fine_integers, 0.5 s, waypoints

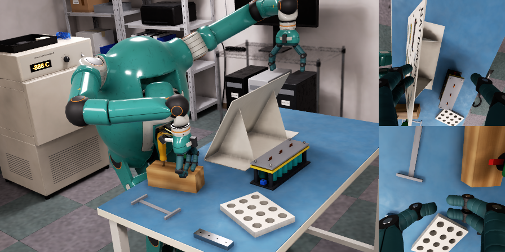R 504 -165 114, -4 9 -99, -51 85 10, 14, tips 0 -16 129, 12 15 131, -12 15 131. L 395 412 322, -1 -1 -100, 91 40 -1, 100, tips 0 59 145, 12 -58 147, -12 -58 147. Base. Camera 1646 -928 793, -77 53 -35, 59 80 -8
50376,-16479,11367,8281,-30148,-1587,1411,0,-1617,12944,1152,1511,13106,-1151,1497,13064,39471,41167,32235,-17116,-26293,227,9987,0,5917,14536,1151,-5798,14678,-1151,-5762,14693,0,0,0

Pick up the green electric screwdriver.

50486,-16407,11301,8274,-30119,-1557,1367,0,-1609,12980,1152,1440,13111,-1152,1454,13080,39606,41252,32141,-17123,-26304,241,10018,0,5916,14538,1151,-5830,14674,-1152,-5794,14689,-1027,-429,-459
